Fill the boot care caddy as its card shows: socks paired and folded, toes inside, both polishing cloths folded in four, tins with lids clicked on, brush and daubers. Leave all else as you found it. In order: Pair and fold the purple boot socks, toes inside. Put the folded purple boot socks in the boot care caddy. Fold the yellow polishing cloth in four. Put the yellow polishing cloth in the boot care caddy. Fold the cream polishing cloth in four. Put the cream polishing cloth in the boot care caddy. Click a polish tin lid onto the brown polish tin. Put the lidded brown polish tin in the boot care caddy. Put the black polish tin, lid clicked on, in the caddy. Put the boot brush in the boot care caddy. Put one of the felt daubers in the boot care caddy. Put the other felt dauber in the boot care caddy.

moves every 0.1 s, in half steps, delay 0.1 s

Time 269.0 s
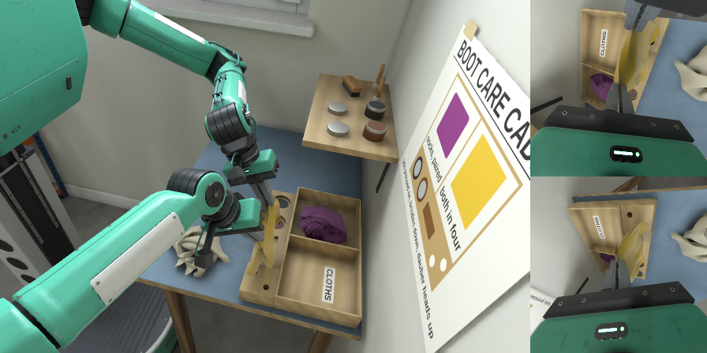C542 R507633352550583526413547517003e427584260 L512634375545588487413547517004e477596473

hold
L496496505 B500500500
R500498500500500500500
hold
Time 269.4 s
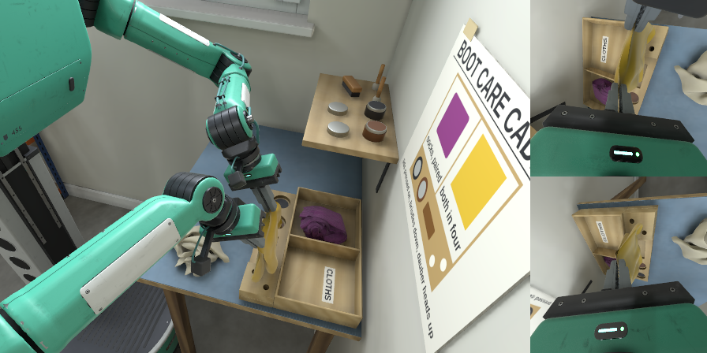C542 R507632348551583524414547520003e426584258 L513633370545588485414547519004e480596470

R501500498
hold
hold
hold
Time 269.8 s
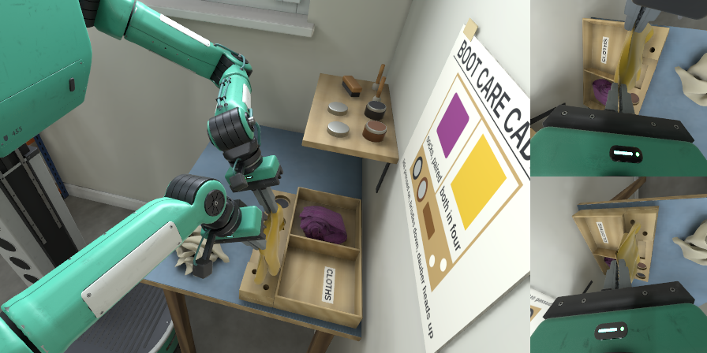C542 R508633347550583524414547520003e426584258 L514634370545588486414547519004e480596470

hold
hold
hold
hold
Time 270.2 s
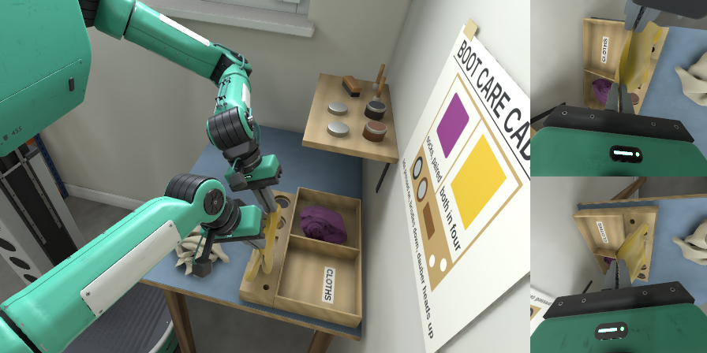C542 R508633347550583524414547520003e426584258 L513633370545588486414547519004e480596470

R497498501
hold
hold
hold
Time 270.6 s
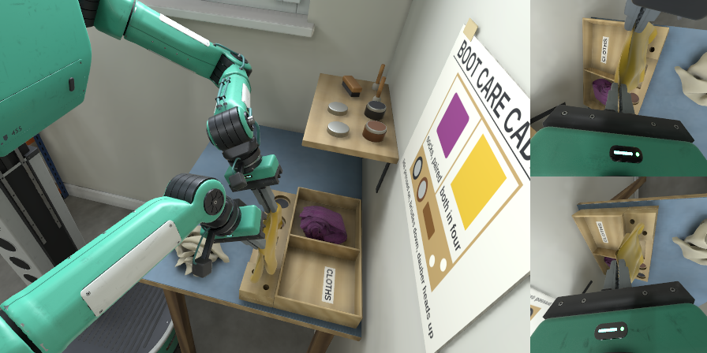C542 R508633347550583524414547520003e426584258 L513633370545588486414547519004e480596470

hold
hold
hold
hold
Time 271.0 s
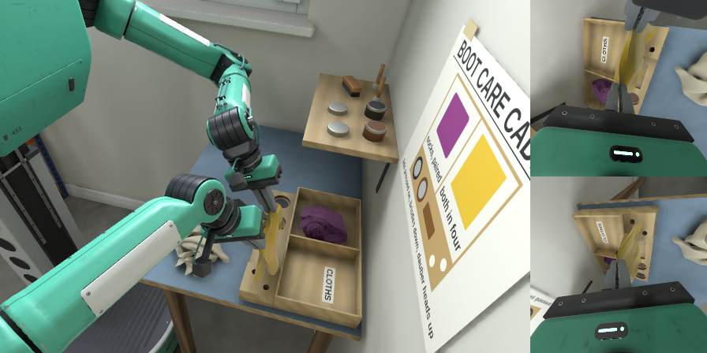C542 R508633347550583524414547520003e426584258 L513634370545588486414547519004e480596470

hold
hold
hold
hold
